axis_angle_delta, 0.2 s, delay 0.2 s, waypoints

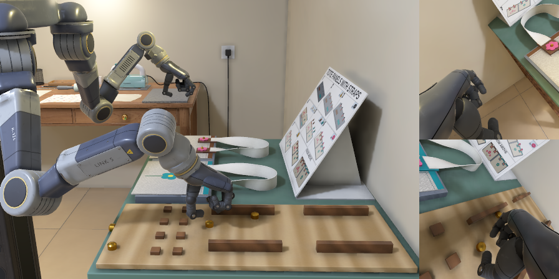R 525 -323 38, 0 0 -100, 86 51 0, 15, tips 17 26 106, 17 68 108, 6 44 74, -10 40 66, -21 39 59. L 374 439 128, 0 0 -100, -100 0 0, 30, tips 16 -16 107, 16 -78 108, 6 -44 74, -10 -40 66, -21 -39 60. Base. Camera 571 -1152 473, -5 95 -30, 100 5 -1

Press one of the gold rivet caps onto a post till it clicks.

right position: 0.0 0.2 0.0; gripper: 1.5; thumb: 0.0 0.0 0.0; index: 0.0 -0.1 0.0; middle: 0.0 0.0 0.0; ring: 0.0 0.0 0.0; little: 0.1 0.0 0.0
left position: 0.0 0.0 0.0; rotation: -0.14 0.70 -0.70 0.4; gripper: 3.0; thumb: 0.0 0.1 0.0; index: 0.0 0.0 0.0; middle: 0.0 0.0 -0.2; ring: 0.0 0.0 0.0; little: 0.0 0.0 0.0
base: 0.0 0.0 0.0
